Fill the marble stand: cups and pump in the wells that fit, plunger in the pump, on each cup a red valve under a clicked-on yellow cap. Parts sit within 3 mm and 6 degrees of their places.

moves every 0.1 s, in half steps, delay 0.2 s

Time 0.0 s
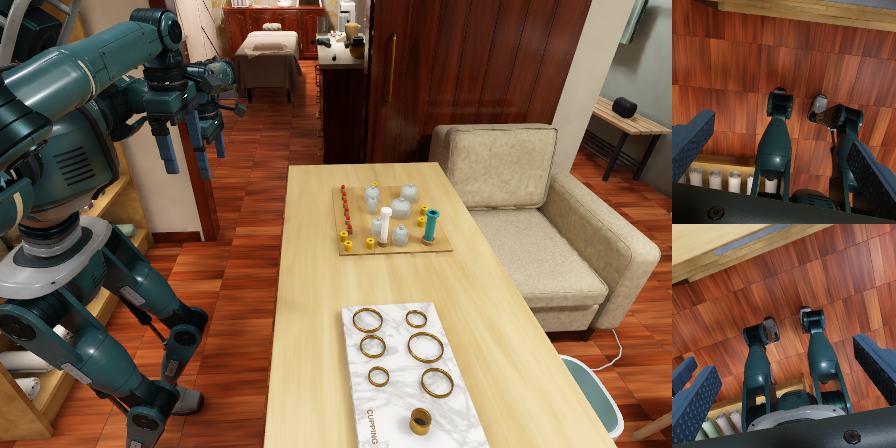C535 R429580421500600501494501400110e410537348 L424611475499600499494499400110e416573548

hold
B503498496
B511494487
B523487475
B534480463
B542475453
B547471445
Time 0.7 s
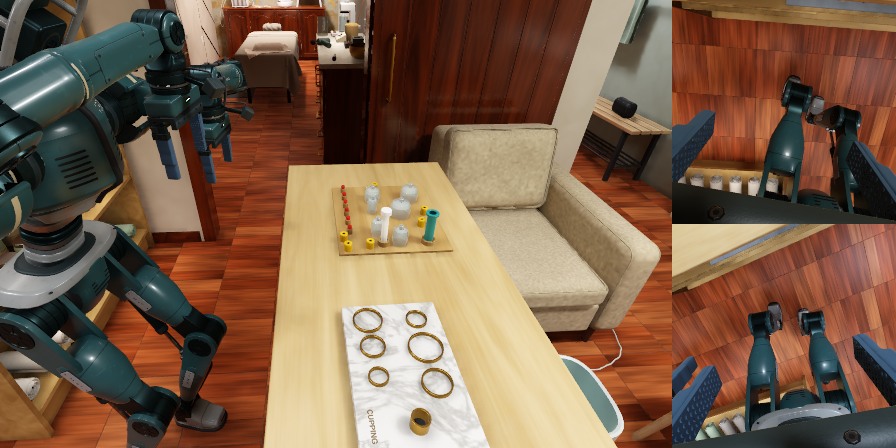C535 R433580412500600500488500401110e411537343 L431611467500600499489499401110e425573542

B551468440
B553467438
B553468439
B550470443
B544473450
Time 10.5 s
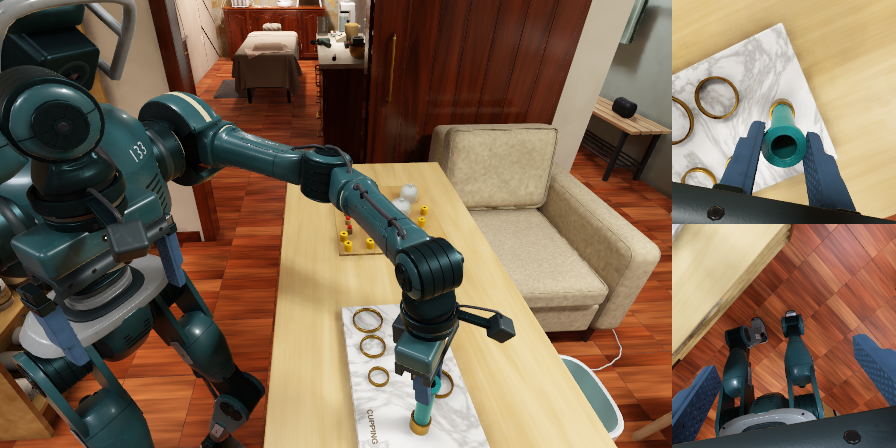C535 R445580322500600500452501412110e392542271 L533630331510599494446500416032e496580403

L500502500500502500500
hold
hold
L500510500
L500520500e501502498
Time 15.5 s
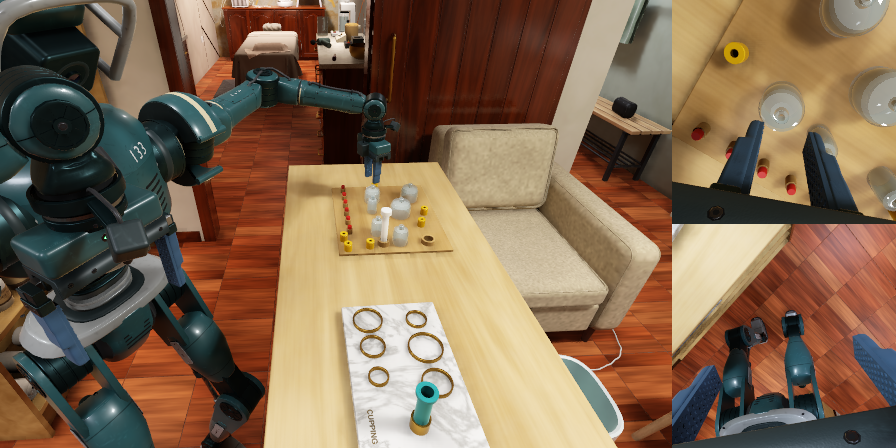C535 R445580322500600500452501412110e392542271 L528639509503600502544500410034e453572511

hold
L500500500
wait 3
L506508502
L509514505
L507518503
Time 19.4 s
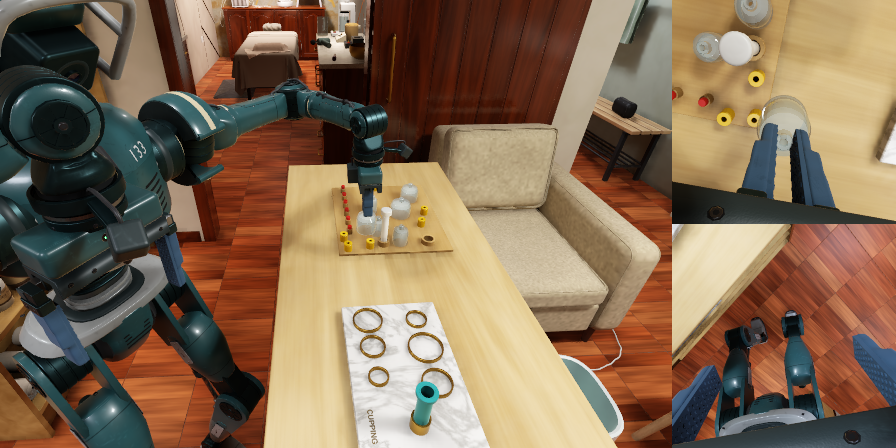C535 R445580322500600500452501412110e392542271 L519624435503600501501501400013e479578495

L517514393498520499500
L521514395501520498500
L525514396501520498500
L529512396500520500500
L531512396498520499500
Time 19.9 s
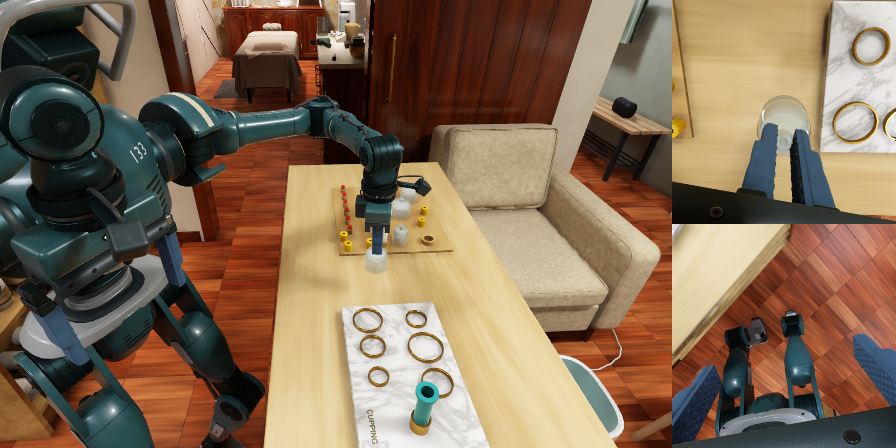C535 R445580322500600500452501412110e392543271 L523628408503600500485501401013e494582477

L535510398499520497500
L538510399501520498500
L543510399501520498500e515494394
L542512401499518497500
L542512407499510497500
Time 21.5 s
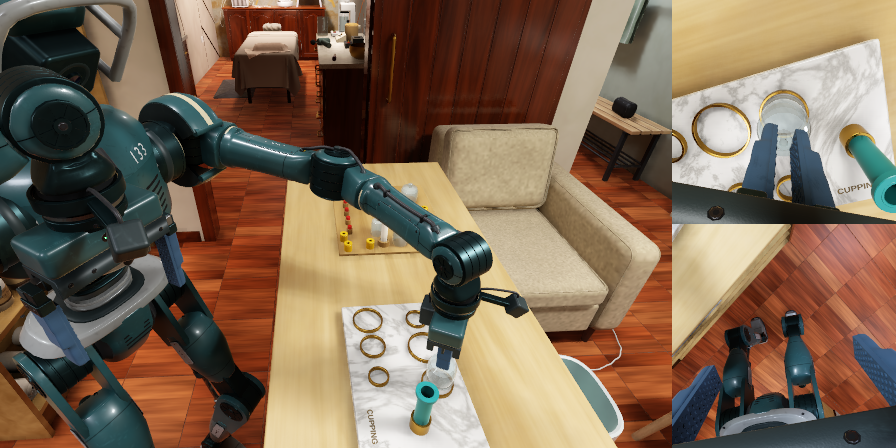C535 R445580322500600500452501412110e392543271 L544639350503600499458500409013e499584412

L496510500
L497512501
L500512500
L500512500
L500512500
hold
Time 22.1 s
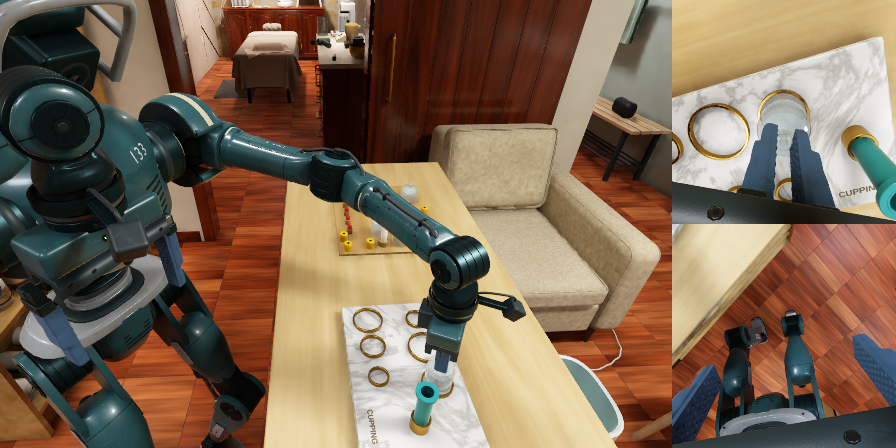C535 R445580322500600500452501412110e392543271 L544641350503600499458500409013e499585412

hold
hold
L500502500
L500506500
hold
L500504500500502500513
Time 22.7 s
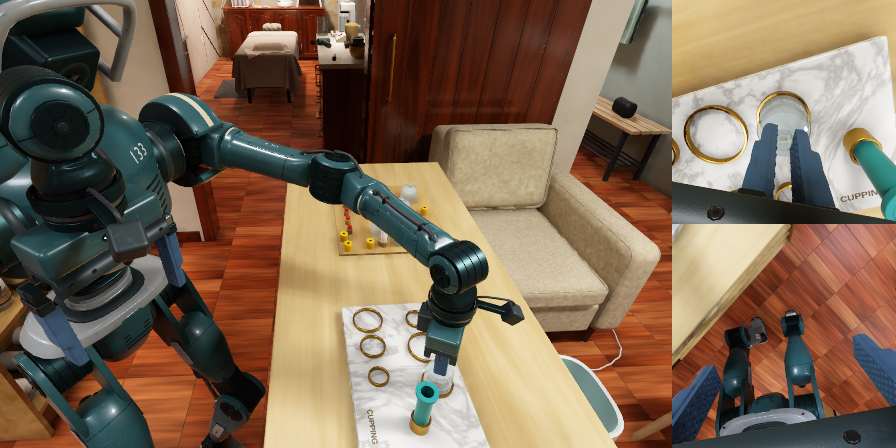C535 R445580322500600500452501412110e392543271 L544643350503600499458500409013e499586412

hold
hold
hold
L500498500
L500488500
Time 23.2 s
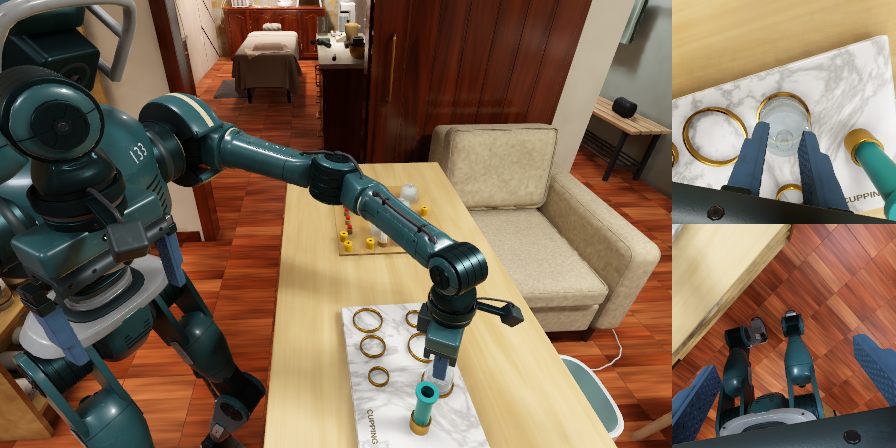C535 R445580322500600500452501412110e392543271 L544644350503600499458500409026e499587412

L499476504500498500508
L496468526
L495468554500496500500e521482568
L491474580499490502500e522486594
L489480596499486502500e515500606
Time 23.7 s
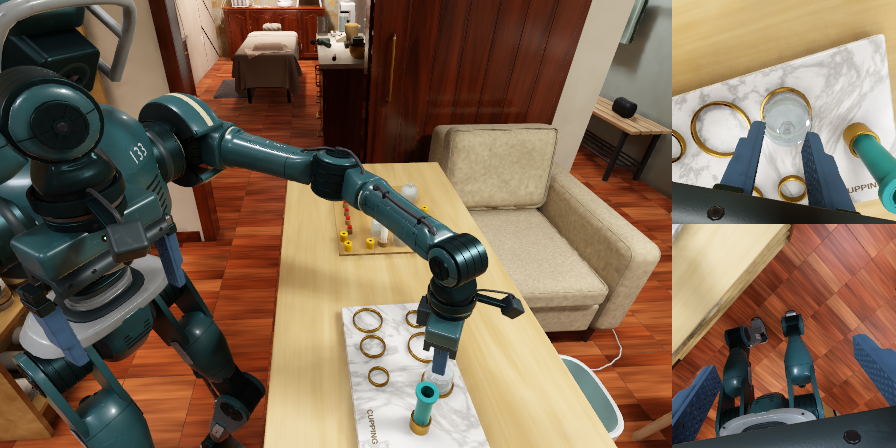C535 R445580322500600501452501412110e392542271 L543638354504600499459500409034e502584420

L486484604501482503500e507500610
L487486606501482503500
L487486606499482504500
L487486606499482504500
L487488606501482503500
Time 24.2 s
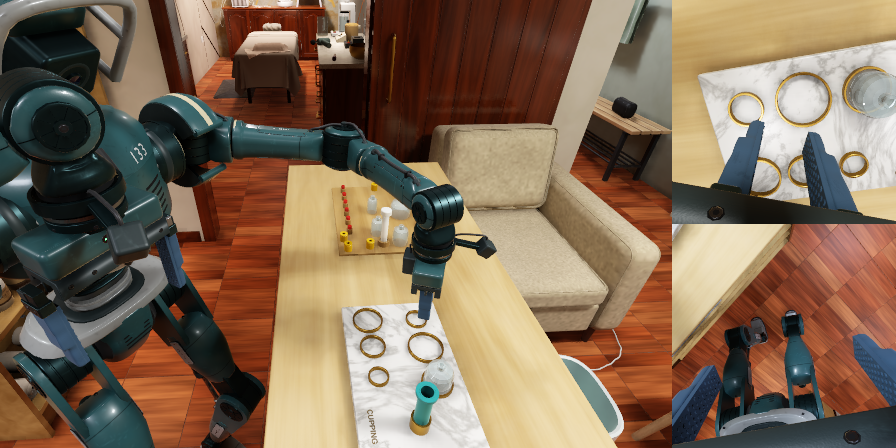C535 R445580322500600501452501412110e392543271 L541633378503600499471500404034e504583444

L488488605501482503500
L488486605501482503500
L488486605499482502500
L488486605499484502500
L488486605501484503500e452484576
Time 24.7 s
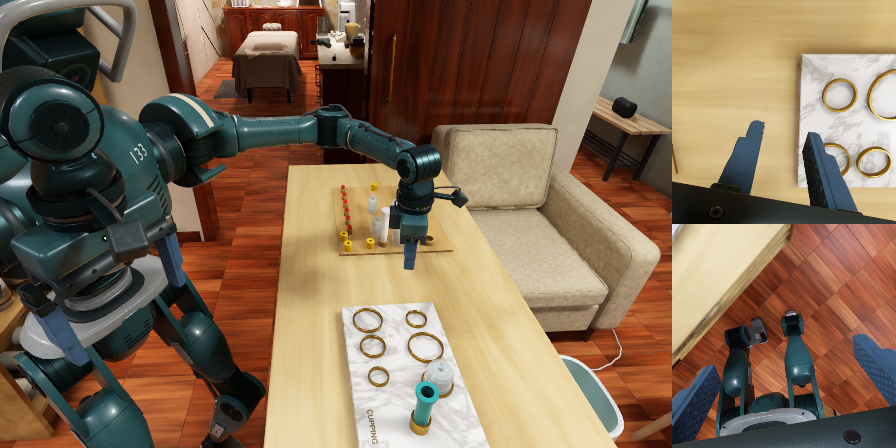C535 R445580322500600501452501412110e392543271 L538629407502600500487500401034e497583470

L491486603501482503500e450478571
L491484603502482501500e448482564
L488486605502482501500
L488486605499482502500
L488488605499482502500
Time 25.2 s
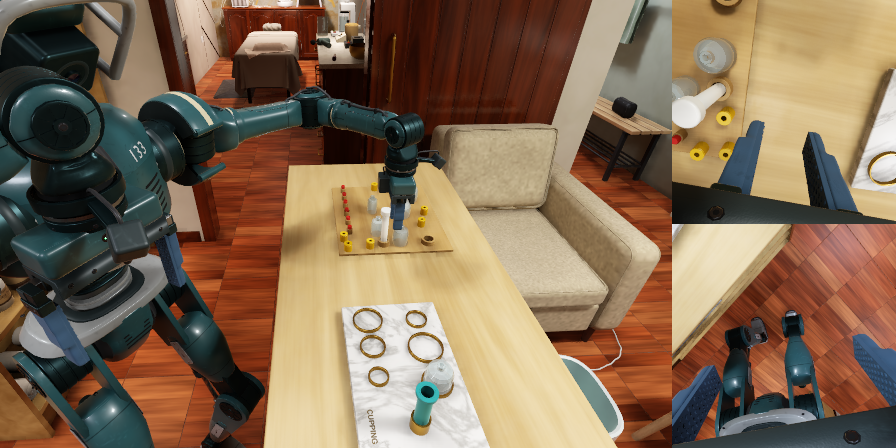C535 R445580322500600501452501412110e392542271 L535625436501600500504500400034e484579491

L490488605501482503500
L490494605501484503500
L490504605500484500500
L489516603500484500500
L488528598502488501500
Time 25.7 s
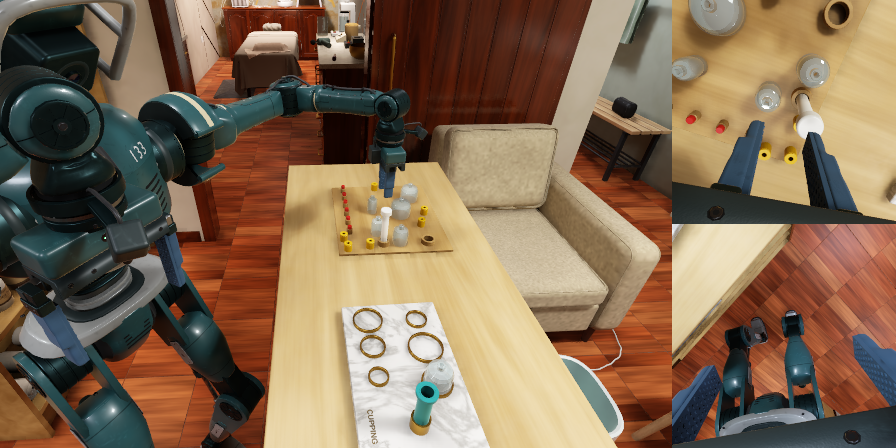C535 R445580322500600501452501412110e392542271 L531622465500600500520500402034e468576504

L490542588502494501500
L491552574
L495554552500500500500
L497550531
L499538515
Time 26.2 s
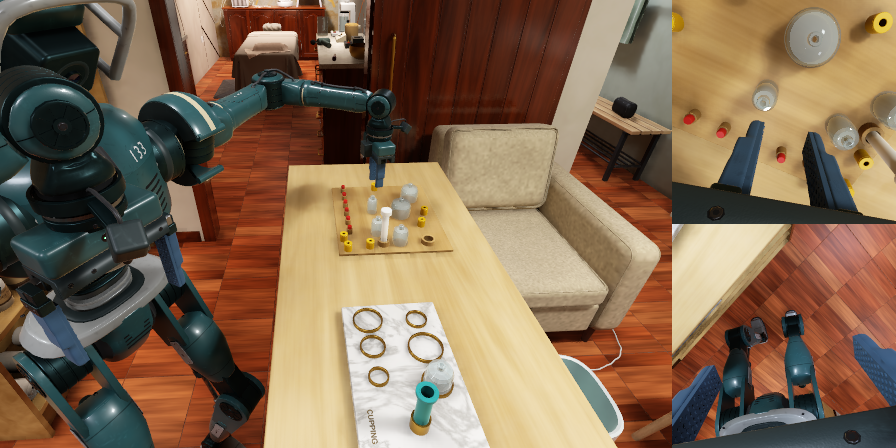C535 R445580322500600500452501412110e392542271 L529630490500600500529500404034e456573510

L500524506
L500512500
hold
hold
hold
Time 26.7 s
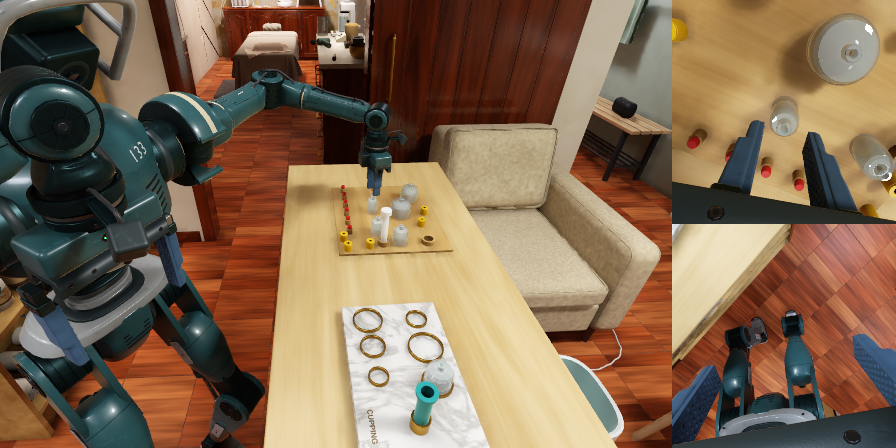C535 R445580322500600500452501412110e392542271 L528639494500600500529500404034e456573510

L500508500
L500516500
L500520500
L501518498
L498514499
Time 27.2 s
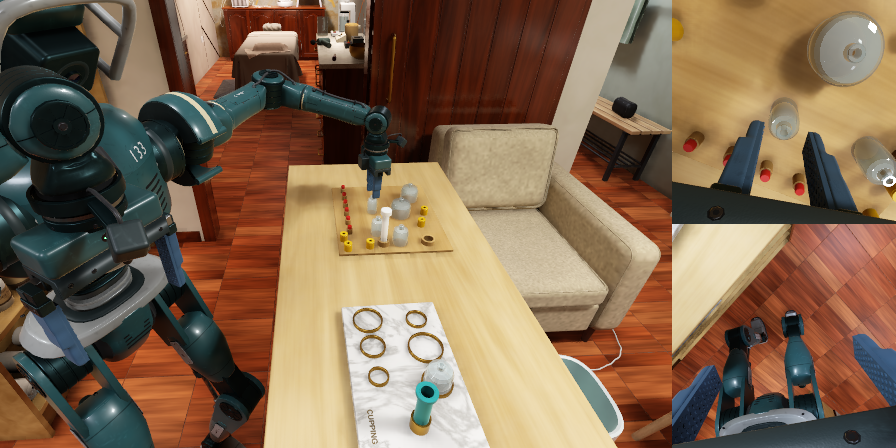C535 R445580322500600500452501412110e392542271 L528642494500600500529500404034e456573510

L500510500
L500506500
L500504500
hold
hold
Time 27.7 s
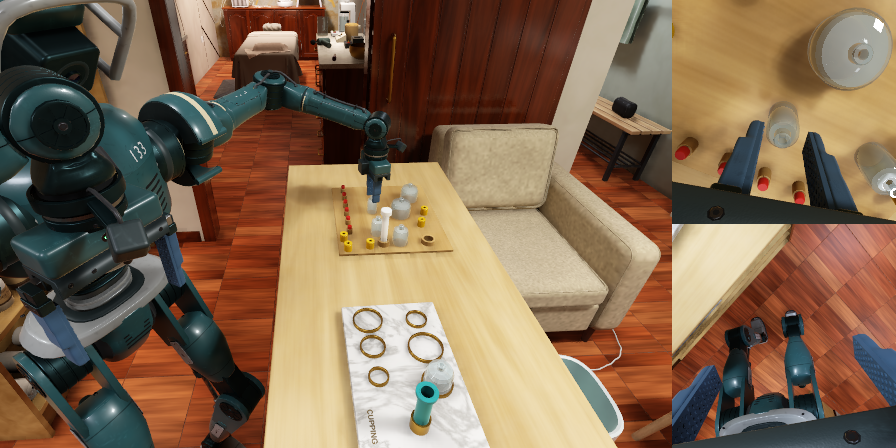C535 R445580322500600500452501412110e392542271 L528645494500600500529500404034e457573509

L500500500500500500475
hold
hold
hold
hold
hold
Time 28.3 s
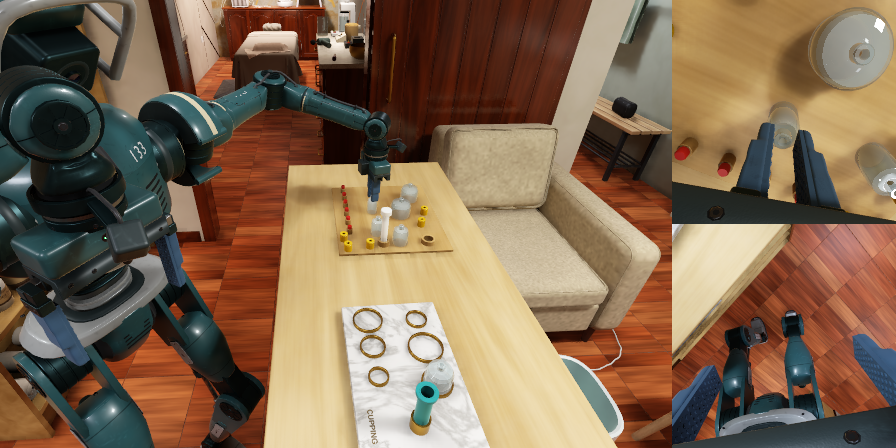C535 R445580322500600500452501412110e392542271 L528645494500600500529500404014e457573509

L500498500500500500495
L500496500500500500504
L500488500
L498468493
L495446479
L489436455500502500500
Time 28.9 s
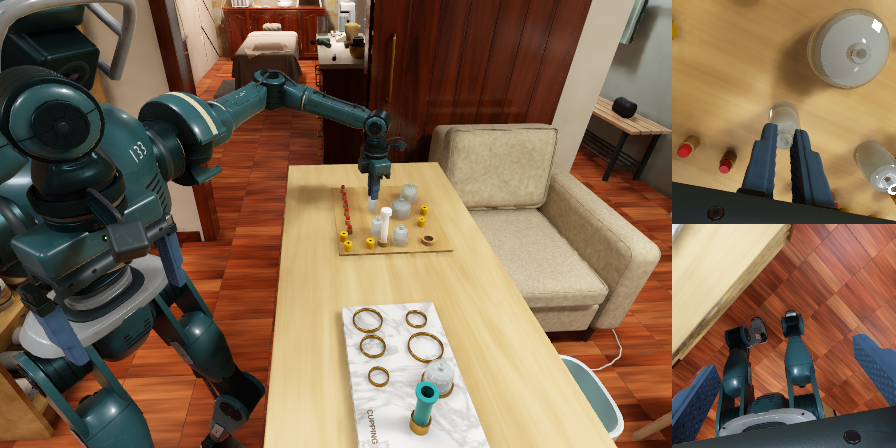C535 R445580322500600500452501412110e392542271 L528642493500600500529500404013e456573510

L483436432e499506502
L479448415500504500500
L478462406499506502500
L476478401499508502500
L476488399498508499500
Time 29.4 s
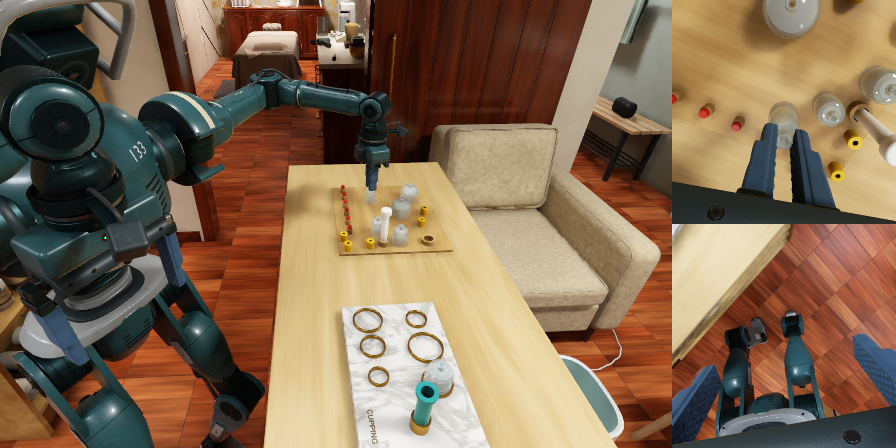C535 R445580322500600500452501412110e392542271 L524627477501600501526500404013e456573510

L477498397498508499500
L480506396499506502500
L482508395499506502500
L484508396500508500500
L486508396498508499500
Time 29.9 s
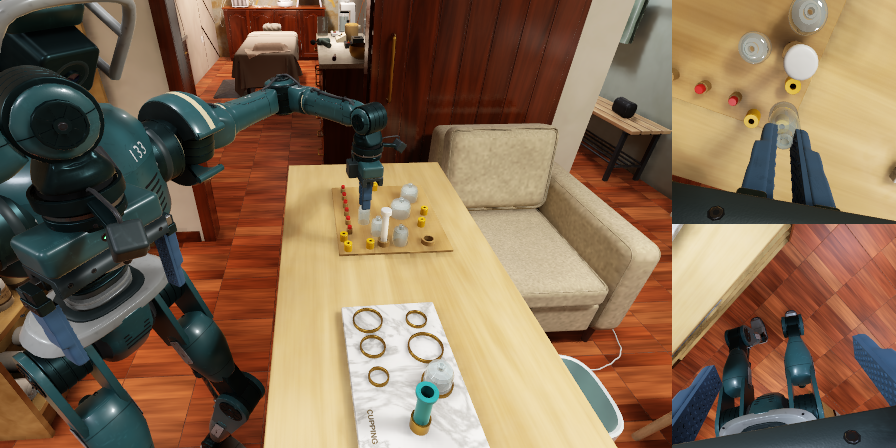C535 R445580322500600500452501412110e392542271 L518626449500600501520501402013e466575505

L490508398498508499500
L492510396500508500500e567512436
L495510395500506500500
L498508394498506499500
L499508397498508499500
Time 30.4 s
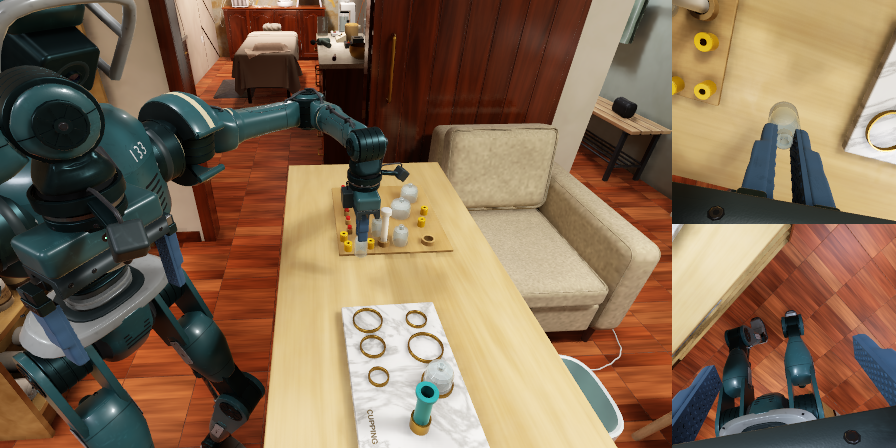C535 R445580322500600500452500412110e392542271 L515629421500600501513501401013e483580491

L501508396501508498500
L504508394501506498500
L508508396498506499500
L509508398498508499500e529500408
L509510397500508500500
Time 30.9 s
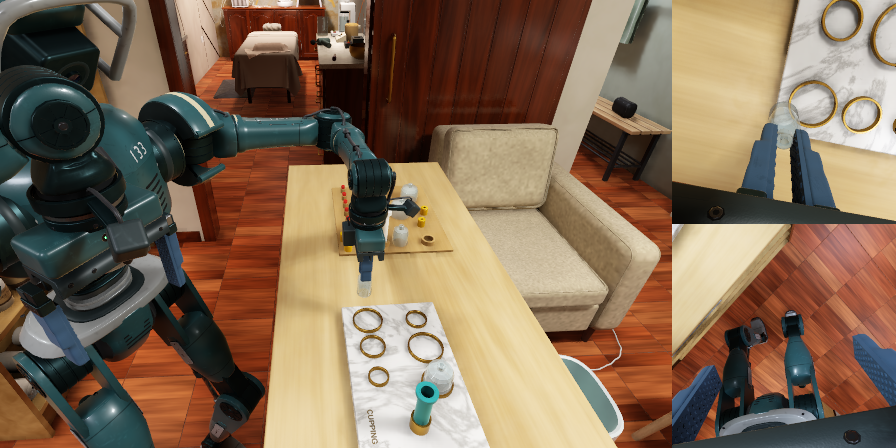C535 R445580322500600500452501412110e392542271 L515631389500600500506500400013e500584461

L511510397501508498500
L511512404
L512514413
L510516429
L508518445
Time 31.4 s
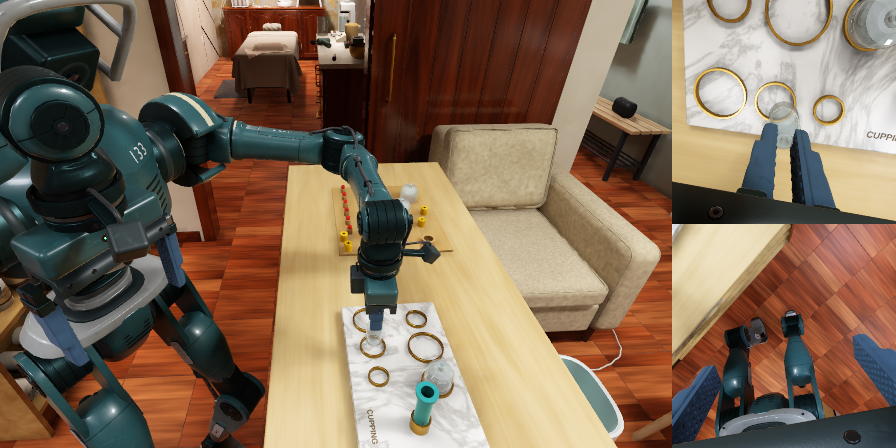C535 R445580322500600500452501412110e392543271 L518634364500600501501501400013e504585439

L507518466
L503516482498502499500
hold
L501502498
hold
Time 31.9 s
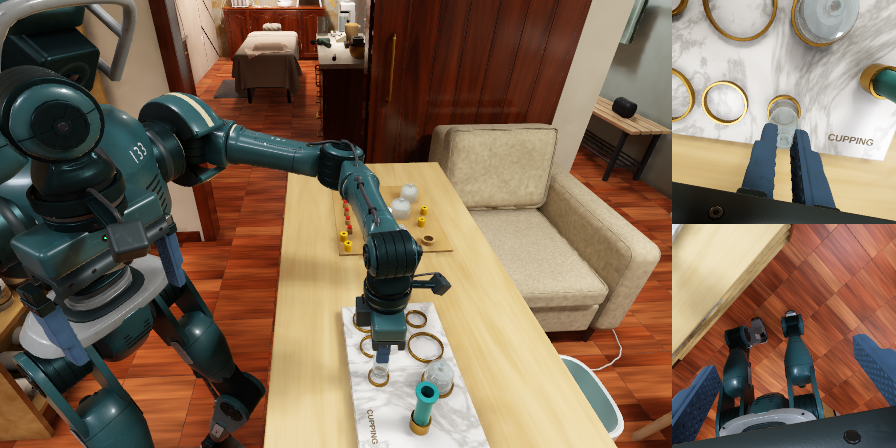C535 R445580322500600500452501412110e392543271 L519639353500600500500500400013e503587426

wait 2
L497504501
L497508503
L497512503
L499512502
L500512500
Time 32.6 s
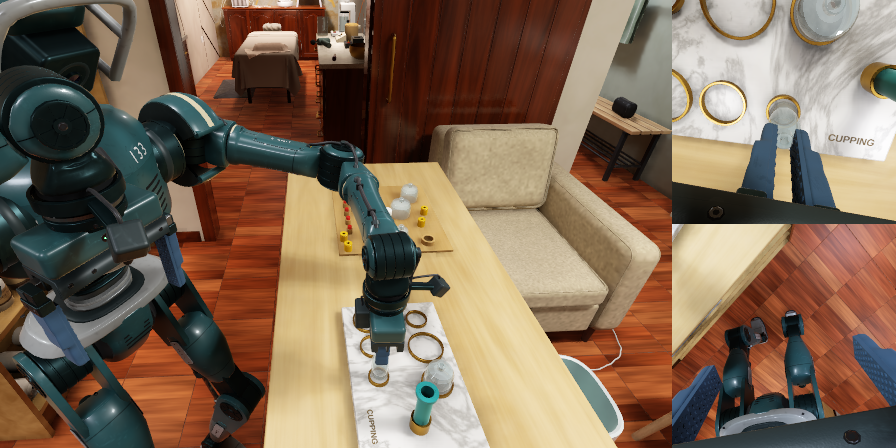C535 R445580322500600500452501412110e392543271 L519640353500600500500500400013e503587426

L500512500
L498512499
hold
L497512501
hold
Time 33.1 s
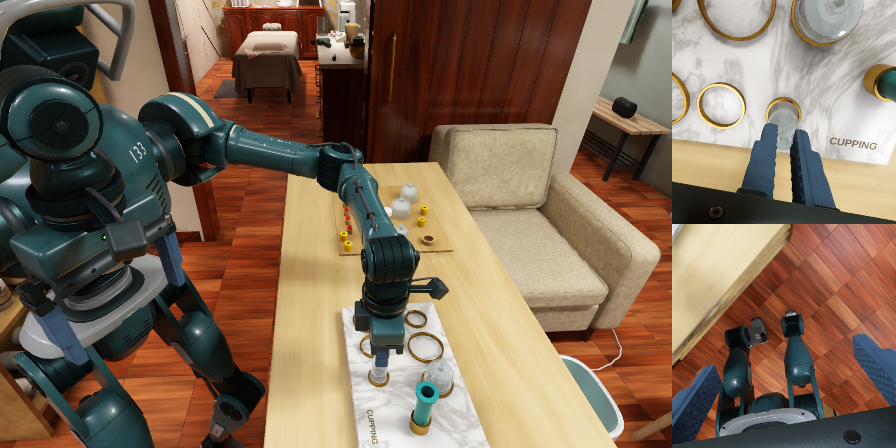C535 R445580322500600500452501412110e392543271 L519641353501600500500500400013e502588426

hold
L491502501501500487500
L484494502499500474500
L484496502499500468500e503486514
L487500501499500470500
L492506499501500481500
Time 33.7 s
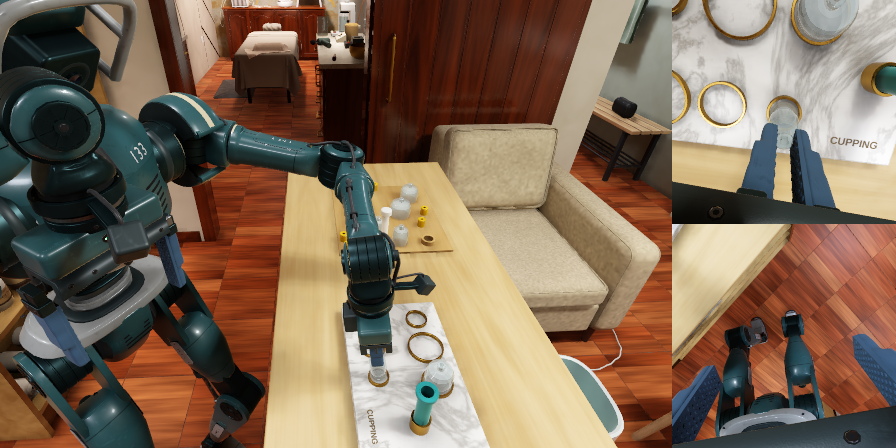C535 R445580322500600501452501412110e392543271 L517640353514599500500500400013e503588428

L498510499
L500506500500500506500
L502502501499500513500
L504502500499500519500
L509504499500500523500
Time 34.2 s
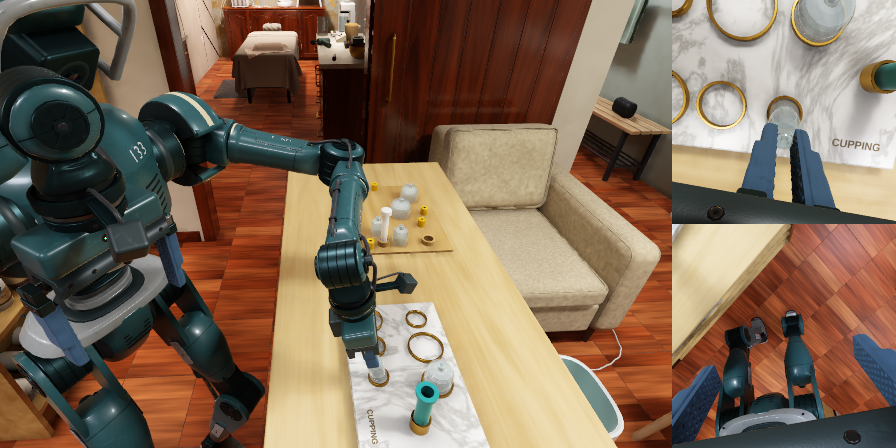C535 R445580322500600500452501412110e392542271 L516642353522597500500500400013e503587428

L513504501501500526500
L513502501502500524500
L506500500501500515500
L502500501
hold
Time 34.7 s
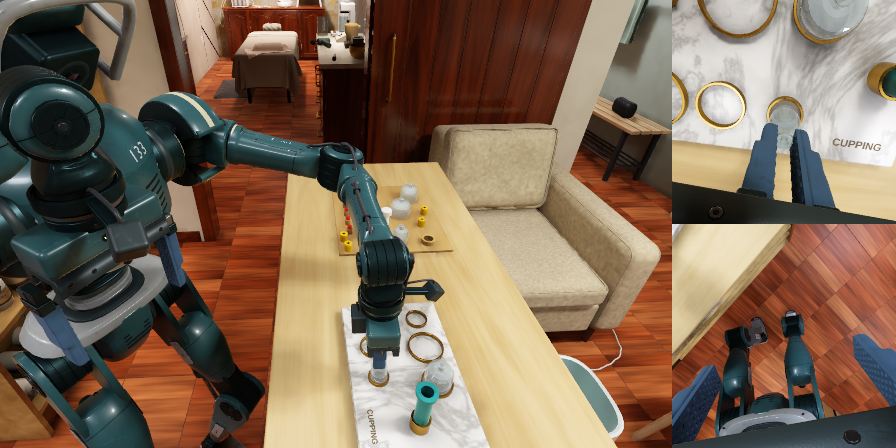C535 R445580322500600500452501412110e392542271 L518642353501600500500500400013e503588427

hold
hold
L502504501
L502506501
hold
L500504500500500500513
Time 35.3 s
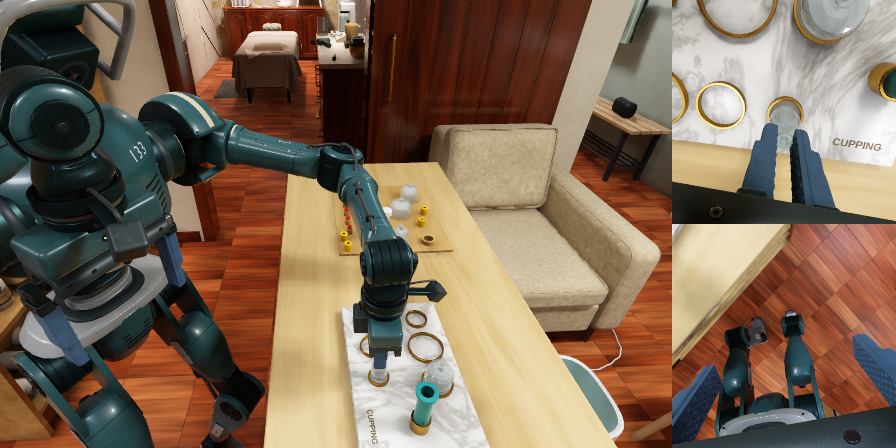C535 R445580322500600500452501412110e392542271 L519643353500600500500500400013e502589427

hold
hold
hold
L500500500
L500490500
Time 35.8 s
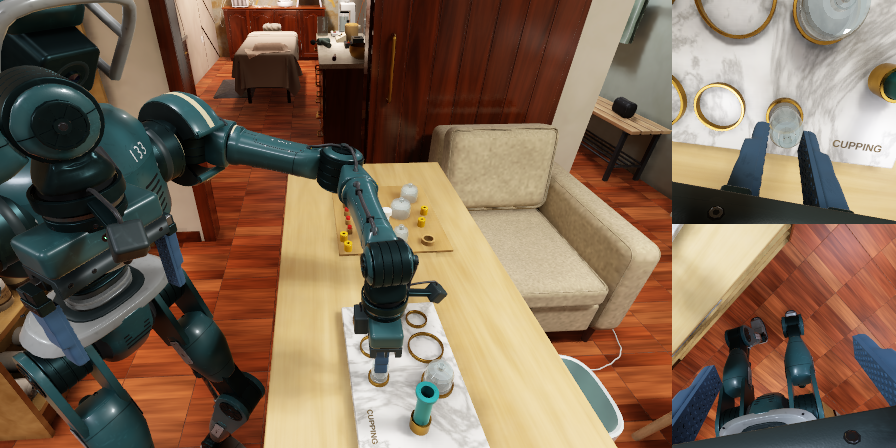C535 R445580322500600500452501412110e392542271 L519643353500600500500500400026e502589427

L500478504500500500508
L510468525500498500500
L522468549
L534474575500496500500
L539482590502492501500e503484576
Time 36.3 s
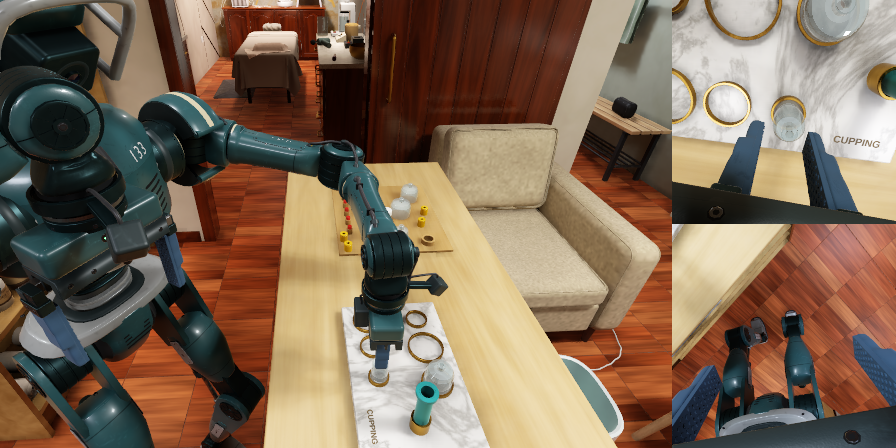C535 R445580322500600501452501412110e392542271 L520638357500600500501500400034e503586432

L540488597502492501500
L540492599500492500500
L539496600499490502500
L537498600499490502500
L534500601502492501500
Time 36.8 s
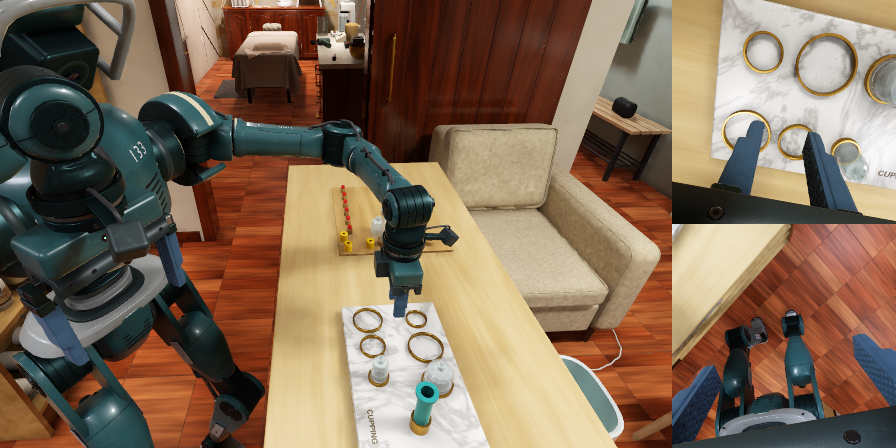C535 R445580322500600501452501412110e392542271 L531634382500600500508500400034e502584454

L532500602502492501500
L530500601500492500500e474490569
L529500603500492500500e471490566
L527500604500492500500e471488560
L523500603502492501500
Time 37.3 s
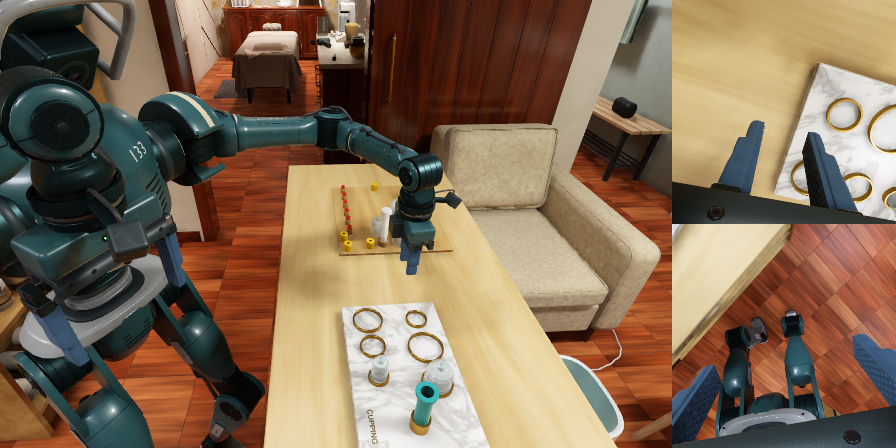C535 R445580322500600501452501412110e392542271 L539634407500600500515500401034e497583470

L520500604502490501500
L520500606500490500500
L515500606500492500500
L513500606500492500500
L511500607500492500500
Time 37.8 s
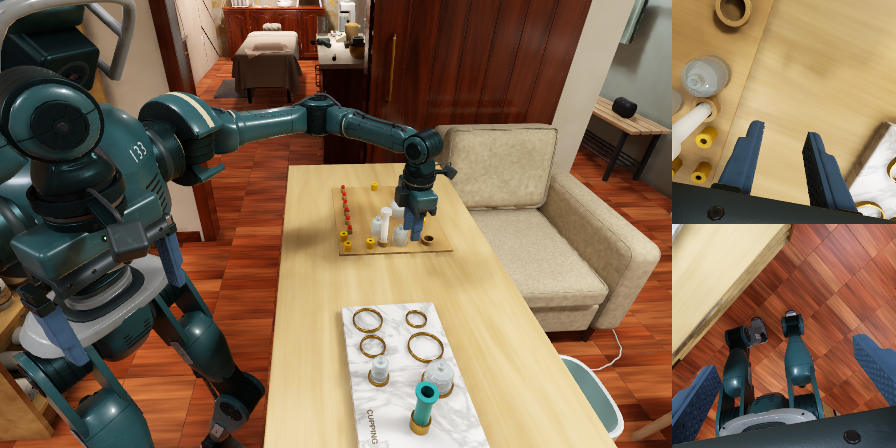C535 R445580322500600501452501412110e392542271 L545634436500600500523500403034e488581485

L509500606502492501500
L507504605502492501500
L505508605500492500500
L505510600500494500500
L504512591
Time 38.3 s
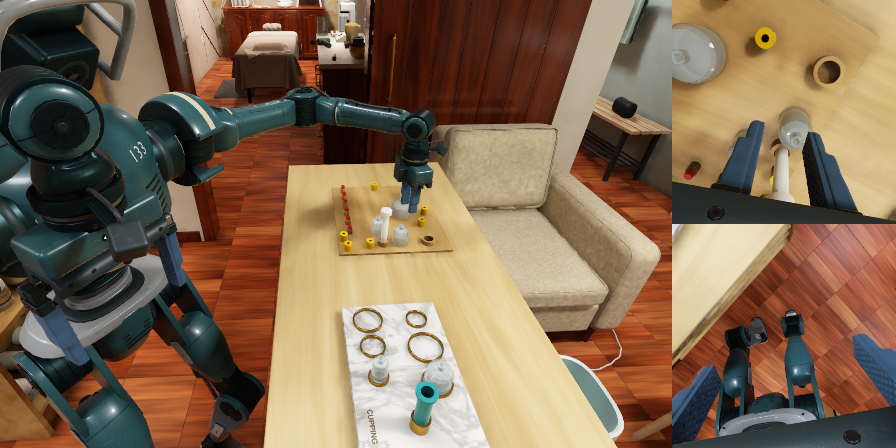C535 R445580322500600501452501412110e392542271 L548634466500600500530500405034e479580495

L502516574
L502518556
L500518539
L500514522
L500508506
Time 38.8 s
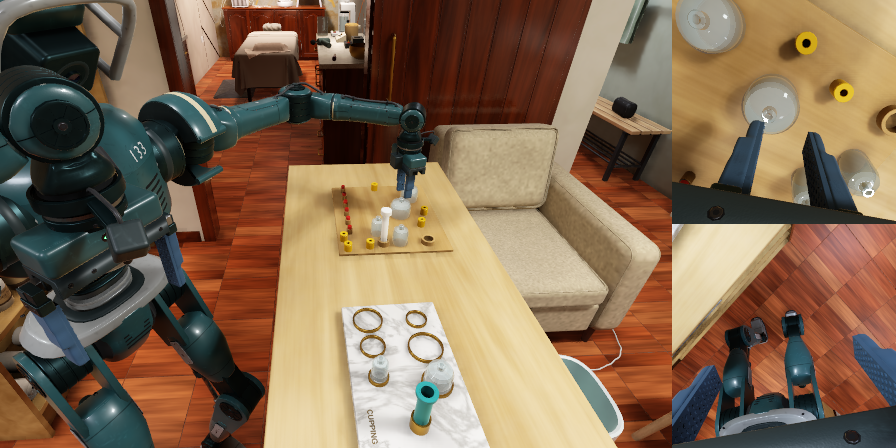C535 R445580322500600500452501412110e392542271 L549638488500600500533500406034e475579499

L500504500
L500502500500498500500
L500500500
hold
hold
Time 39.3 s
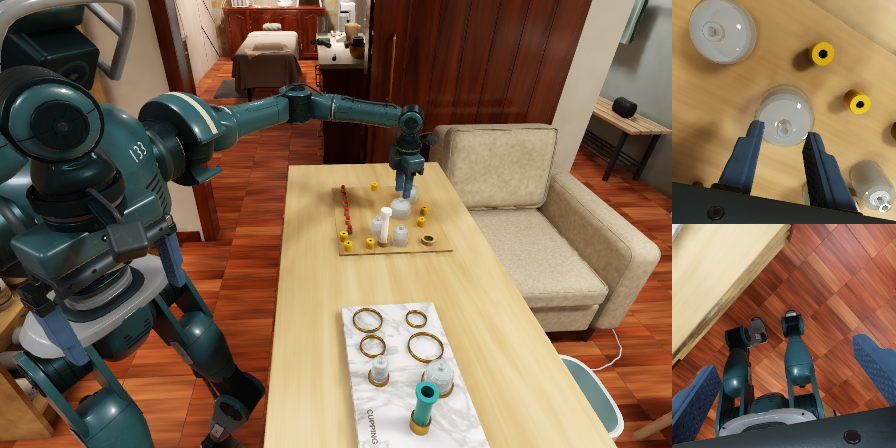C535 R445580322500600500452501412110e392542271 L549640491500600500534500406034e474579499

L499506497
L499516497
L499520497
L501520498
L500516500
L500512500
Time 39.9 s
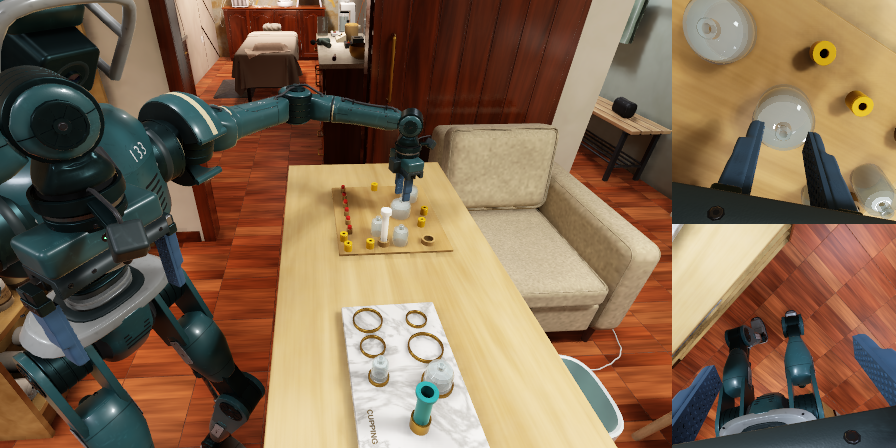C535 R445580322500600500452501412110e392542271 L548642491500600500534500406034e474580499

hold
L500502500
L499502502500500500475
hold
hold
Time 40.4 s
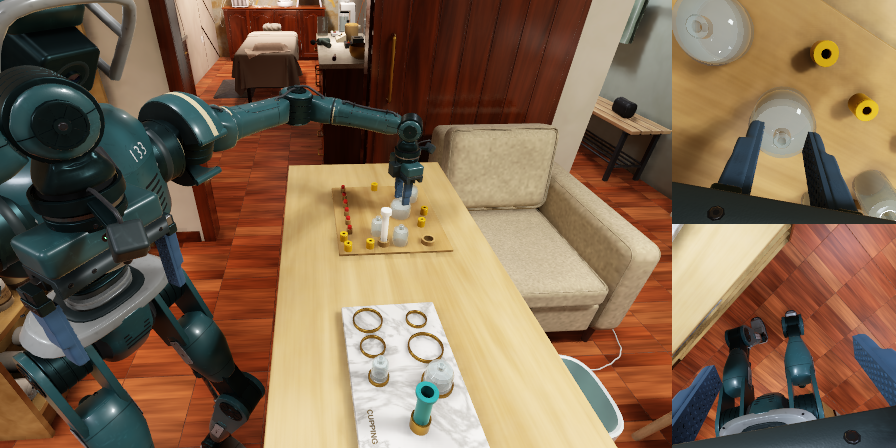C535 R445580322500600500452501412110e392542271 L549645490500600500534500406034e475580499

hold
hold
hold
L500498500500500500495
L500490500500500500504
L501478498
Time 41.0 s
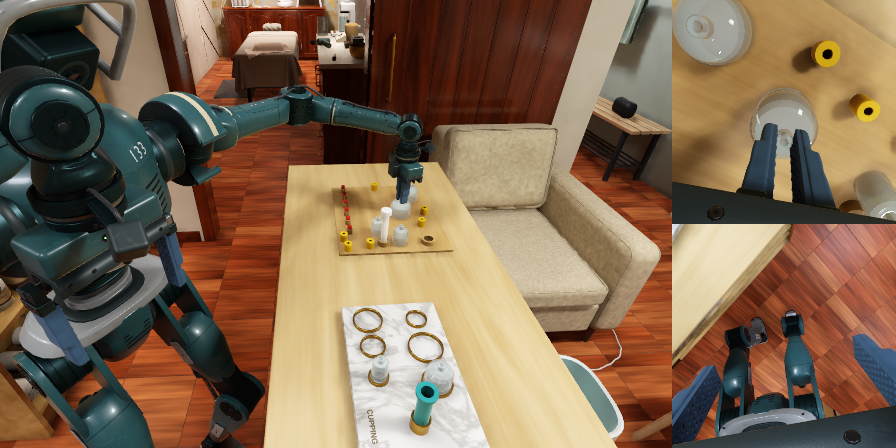C535 R445580322500600500452501412110e392542271 L548645491500600500534500406013e475580499

L501456487
L500434472
L497430445500504500500
L497438424500508500500
L497454407500510500500
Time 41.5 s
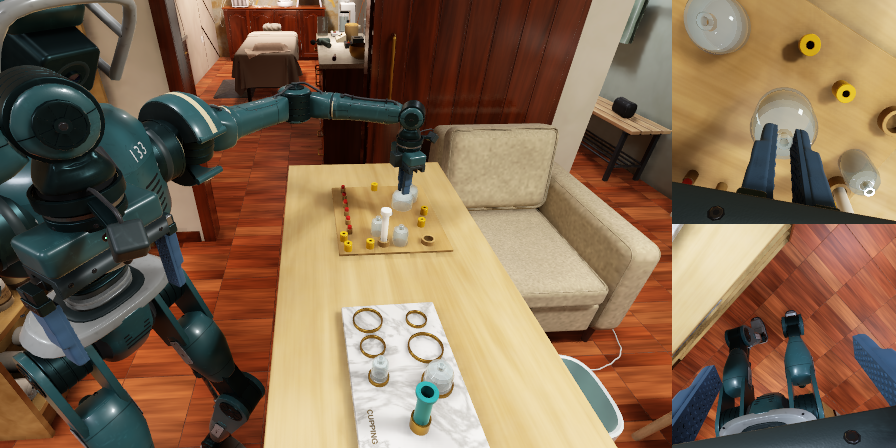C535 R445580322500600500452501412110e392542271 L548634486500600500534500406013e474579499

L495468400500510500500e527496480
L497484396500512500500e532498473
L498494394500512500500e534502468
L495504395500512500500e538504463
L495508395500512500500
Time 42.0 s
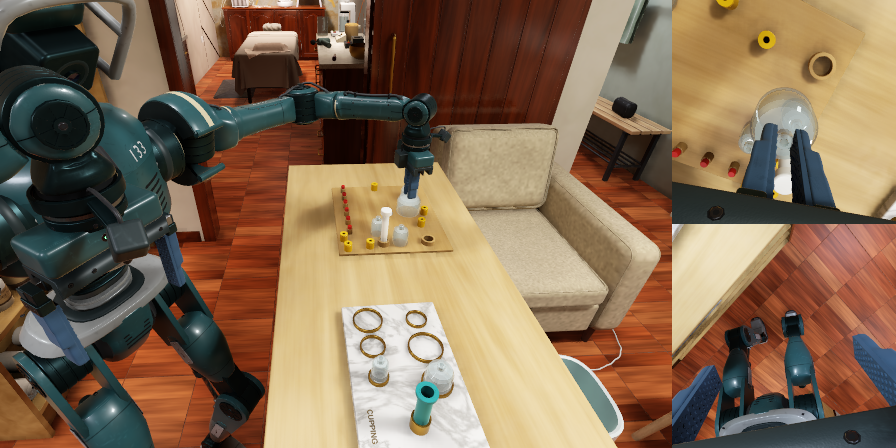C535 R445580322500600500452501412110e392542271 L547625460500600500524500403013e480578494

L495510395500512500500
L496512393498512499500
L495512395498512499500
L495512395500512500500
L495510395500510500500e535504436
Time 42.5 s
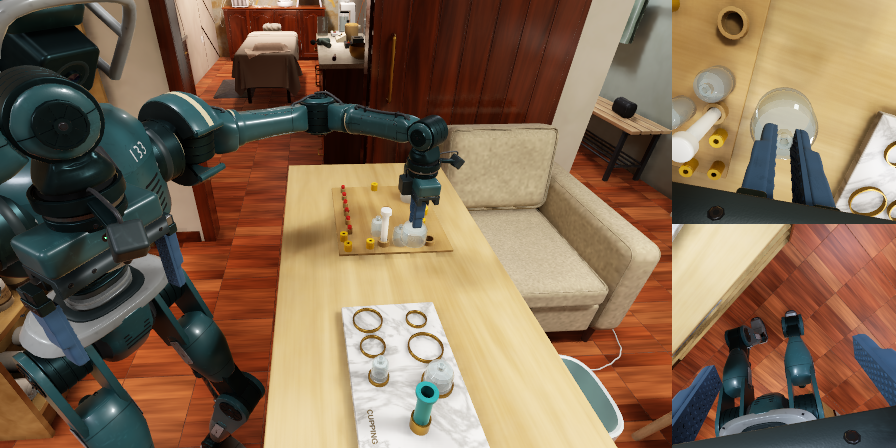C535 R445580322500600500452501412110e392542271 L546628428500600500512500401013e492581480

L495510395500510500500e532500433
L497508396500512500500
L498510394498512499500
L498512394498512499500
L496512398501512498500
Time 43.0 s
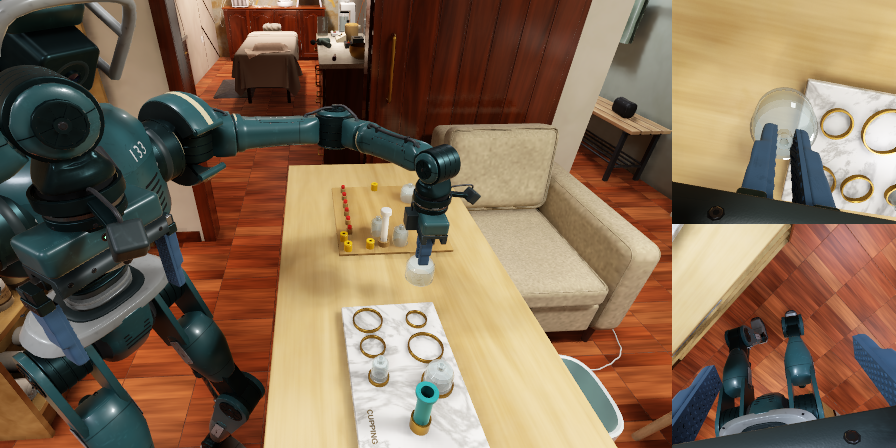C535 R445580322500600500452501412110e392542271 L545630402500600501502501400013e500582464

L497514402501508498500
L497514411498506499500
L497516428
L497518445
L498518465501500498500
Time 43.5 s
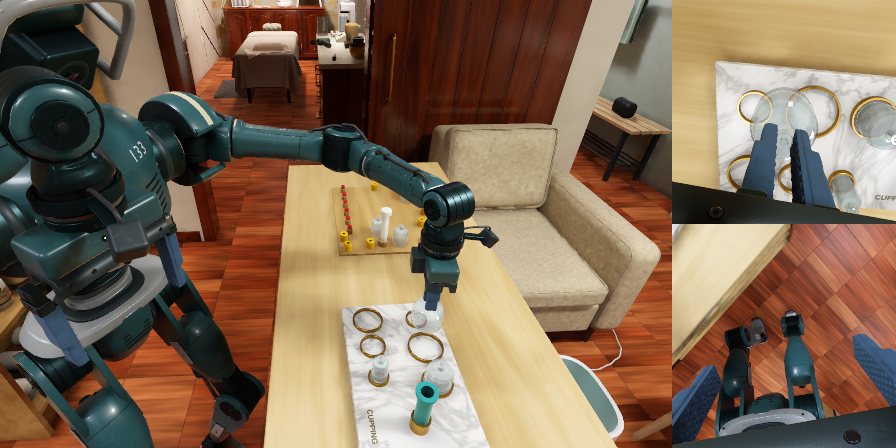C535 R445580322500600500452501412110e392542271 L544634376499600500494500400013e504584441

L499516480e498500482
Le500498494
L501502498
hold
hold
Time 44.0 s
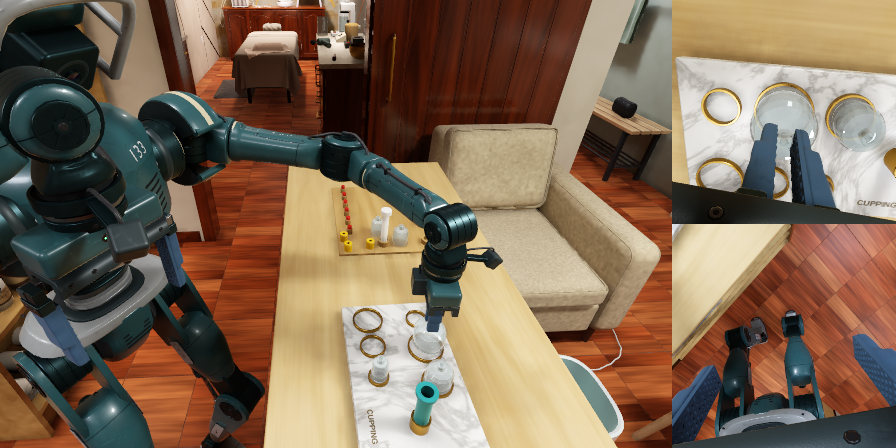C535 R445580322500600500452501412110e392542271 L543638369500600500494500400013e504585432

hold
hold
hold
L499500502
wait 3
L496504499
L494508498
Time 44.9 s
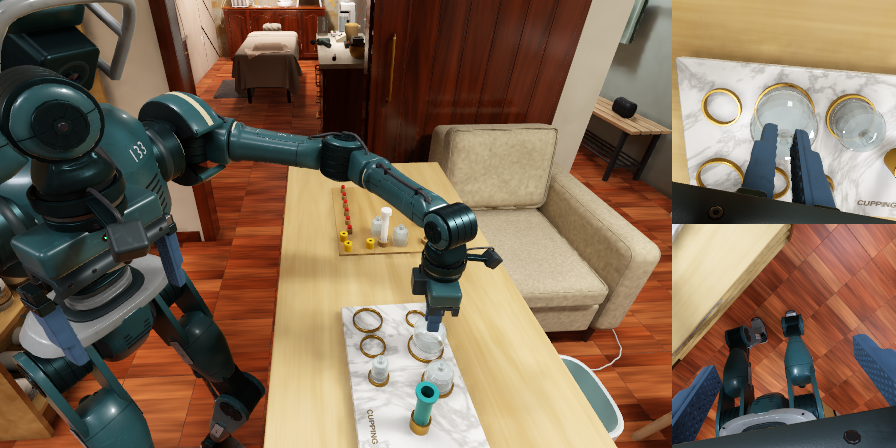C535 R445580322500600500452501412110e392542271 L543638369500600500494500400013e504585432

L496512500
L498512499
L498512499
L498512499
hold
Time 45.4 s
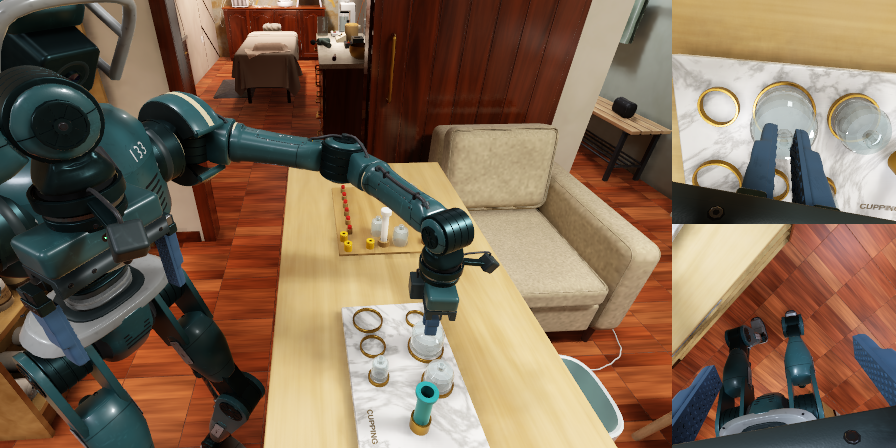C535 R445580322500600500452501412110e392542271 L543641369500600500494500400013e503586433

L500502500
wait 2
L500502500
L500504500
L500504500
L500502500500500500513
